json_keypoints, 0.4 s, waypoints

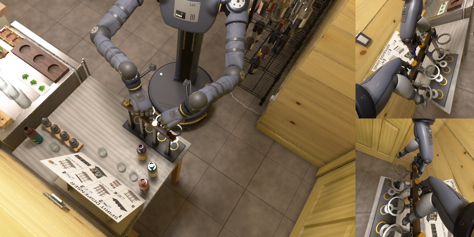R 631 -45 288, 1 0 -100, 70 71 0, 70, tips 15 -12 123, 11 101 125, 6 43 74, -10 40 66, -21 39 60. L 657 72 287, 0 0 -100, -48 88 0, 68, tips 15 12 123, 14 -98 126, 6 -44 74, -10 -40 66, -21 -39 60. Base. Camera 1161 194 1463, -41 -7 -91, -26 96 4
{"right": {"points": [630.3, -44.3, 407.9, 600.0, -76.6, 287.7, 662.6, -12.7, 288.1], "thumb": [15.3, -12.3, 123.0], "index": [11.2, 100.9, 124.7], "middle": [5.9, 43.5, 74.4], "ring": [-9.6, 40.3, 66.0], "little": [-21.1, 38.8, 59.9]}, "left": {"points": [657.4, 72.4, 407.2, 636.0, 111.0, 287.2, 678.3, 33.5, 287.2], "thumb": [15.1, 12.2, 123.0], "index": [13.7, -98.5, 125.6], "middle": [6.3, -43.7, 74.2], "ring": [-10.0, -40.0, 66.3], "little": [-21.0, -38.7, 60.0]}, "base": [0.0, 0.0, 0.000]}

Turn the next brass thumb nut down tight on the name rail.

{"right": {"points": [615.0, -24.5, 406.7, 583.7, -58.2, 286.5, 647.3, 9.2, 286.8], "thumb": [15.3, -12.4, 123.3], "index": [20.2, 109.2, 122.7], "middle": [5.8, 43.7, 73.8], "ring": [-9.7, 40.3, 66.2], "little": [-21.6, 38.9, 59.3]}, "left": {"points": [671.4, 52.4, 407.2, 648.8, 93.5, 287.2, 693.7, 11.0, 287.3], "thumb": [15.0, 12.0, 123.1], "index": [15.4, -112.4, 120.4], "middle": [6.3, -43.8, 75.0], "ring": [-10.1, -40.0, 66.2], "little": [-21.0, -38.5, 60.3]}}
